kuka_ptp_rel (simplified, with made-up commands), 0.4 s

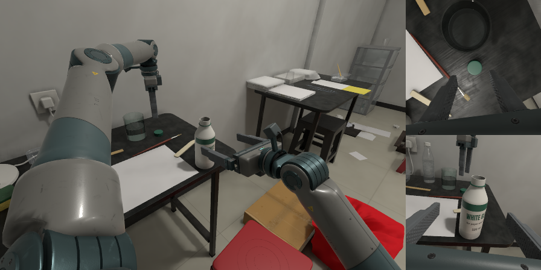R joints 57 -15 -59 92 -130 48 2, 498 435 148, 10 97 -24, 99 -10 0, 128. L joints -44 116 22 39 120 -89 -62, 483 850 118, 0 0 -100, 42 91 0, 62. Torso joints 472. Camera 113 73 483, 56 66 -50, 77 -64 0

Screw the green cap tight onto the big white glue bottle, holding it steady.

R: PTP_REL {A1 0.71, A2 -0.17, A3 0.38, A4 0.17, A5 0.16, A6 0.56, A7 0.53}
L: PTP_REL {A1 0.27, A2 0.55, A3 0.07, A4 -0.90, A5 0.10, A6 -0.94, A7 -0.38}
SET_torso({t1 -35.5})
